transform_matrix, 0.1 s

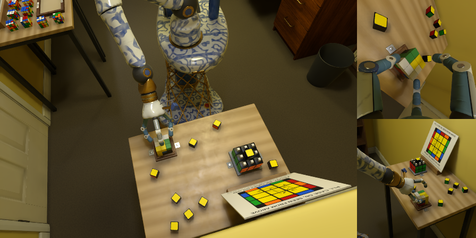R 549 -151 89, 72 12 -69, 48 -79 37, 77, tips 0 -47 146, 40 23 147, -40 24 147. Camera 899 -56 879, -47 -2 -88, 9 99 -7
matrix: 0.503 0.484 0.716 0.549 0.598 -0.793 0.116 -0.151 0.624 0.370 -0.688 0.089; gripper: 0.077; thumb: 0.000 -0.047 0.146; index: 0.040 0.023 0.147; middle: -0.040 0.024 0.147

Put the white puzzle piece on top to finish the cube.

matrix: 0.503 0.484 0.716 0.544 0.598 -0.793 0.116 -0.152 0.624 0.370 -0.688 0.106; index: 0.041 0.023 0.147
